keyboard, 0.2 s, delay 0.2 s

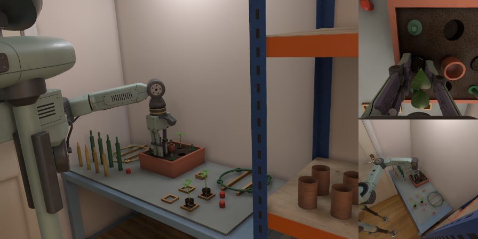R -102 450 1261, 0 100 0, 68 0 73, 23. Base. Camera 543, -2 25 97, 100 7 0

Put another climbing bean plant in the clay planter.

> x1
